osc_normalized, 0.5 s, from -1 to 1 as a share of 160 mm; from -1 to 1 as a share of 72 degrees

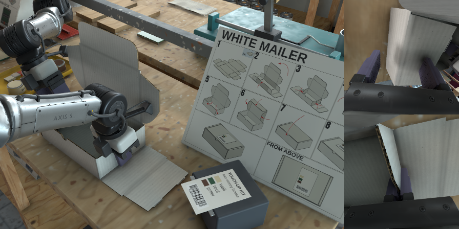R 464 -179 21, 10 15 -98, 84 -54 0, 3. L 269 -58 82, 42 -15 -89, 76 -49 44, 75. Base. Camera 660 -738 604, -11 78 -62, 99 13 0

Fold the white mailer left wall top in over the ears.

[0.000, 0.000, 0.000, 0.000, 0.000, 0.000, 1.00, 0.104, -0.067, -0.037, 0.048, 0.071, 0.002, -0.12, 0.000, 0.000, 0.000]
